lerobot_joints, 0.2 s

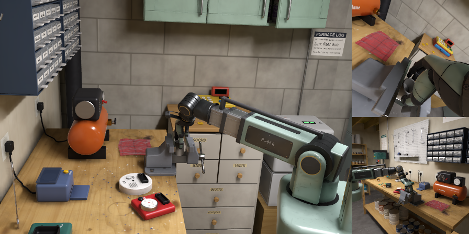R joints 20 97 51 34 -29 -73 53, 556 -263 111, 1 0 -100, 35 -94 1, 48, tips 15 15 125, 24 78 126, 7 78 125, -10 40 66. Torso joints 625. Camera 228 1160 738, 23 -92 -33, -97 -26 5
{"j1.pos": 19.9, "j2.pos": 96.9, "j3.pos": 51.2, "j4.pos": 34.5, "j5.pos": -28.8, "j6.pos": -72.8, "j7.pos": 52.5, "grip.pos": 50, "thumb_x.pos": 15.0, "thumb_y.pos": 15.1, "thumb_z.pos": 124.5, "index_x.pos": 24.3, "index_y.pos": 78.5, "index_z.pos": 125.8, "middle_x.pos": 6.6, "middle_y.pos": 78.3, "middle_z.pos": 125.3, "ring_x.pos": -10.1, "ring_y.pos": 40.2, "ring_z.pos": 66.0, "t1.pos": 625.2}

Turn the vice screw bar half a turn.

{"j1.pos": 20.0, "j2.pos": 99.3, "j3.pos": 52.3, "j4.pos": 35.7, "j5.pos": -28.5, "j6.pos": -74.9, "j7.pos": 51.3, "grip.pos": 40, "thumb_x.pos": 15.0, "thumb_y.pos": 20.2, "thumb_z.pos": 124.5, "index_x.pos": 23.3, "index_y.pos": 72.5, "index_z.pos": 125.8, "middle_x.pos": 6.6, "middle_y.pos": 73.3, "middle_z.pos": 125.3, "ring_x.pos": -10.1, "ring_y.pos": 40.2, "ring_z.pos": 66.1, "t1.pos": 625.2}
